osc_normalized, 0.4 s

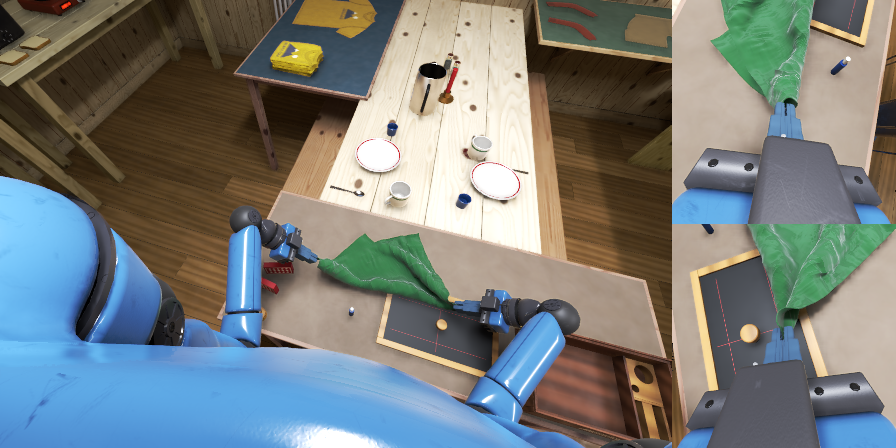R 397 -249 68, 10 66 -74, 99 -14 0, 3. L 397 188 112, 9 -66 -75, -99 -14 0, 1. Base. Camera 94 20 867, 49 15 -86, 29 -96 0

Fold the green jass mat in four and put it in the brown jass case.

[-0.005, -0.006, -0.006, 0.000, 0.000, 0.000, 0.88, -0.007, 0.001, -0.003, 0.000, 0.000, 0.000, 1.00, 0.000, 0.000, 0.000]
